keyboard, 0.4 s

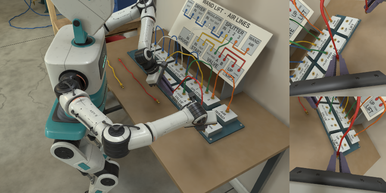R 260 866 780, 30 81 50, 95 -29 -10, 12. L 135 867 1009, 54 84 3, -33 24 -91, 12. Base. Camera 1783, 0 67 75, 100 0 0

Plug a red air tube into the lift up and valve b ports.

R> d19 r4 w66 i14 e8 j4 x12 L> d64 r3 s14 k9 q5 l11 x12
